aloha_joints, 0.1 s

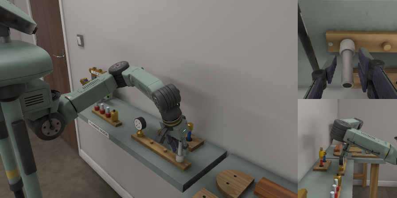R joints 3 111 82 109 89 98 72, 541 -399 70, 37 -2 -93, 6 100 0, 36. Torso joints 592. Camera -35 -783 542, 67 64 -37, 69 -72 1
[0.044, 1.931, 1.433, 1.899, 1.547, 1.705, 1.257, 0.30, 0.592]

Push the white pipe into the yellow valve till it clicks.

[0.045, 1.932, 1.433, 1.897, 1.545, 1.706, 1.258, 0.00, 0.592]
